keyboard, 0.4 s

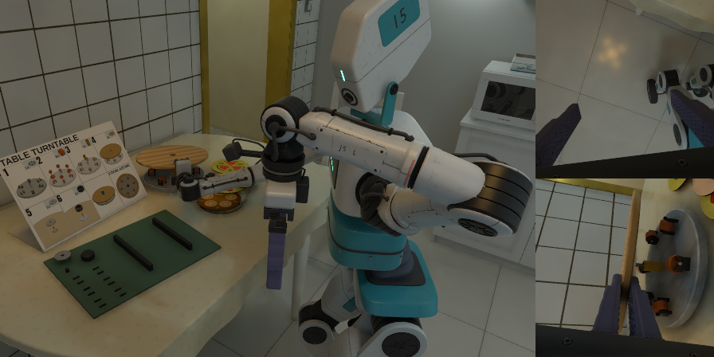R -304 705 1412, -34 12 93, 4 99 -12, 11. L 37 478 610, 0 100 0, 7 0 100, 128. Base. Camera 820, 2 47 88, 100 -5 0

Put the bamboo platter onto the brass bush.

R> d2 f8 w1 x11
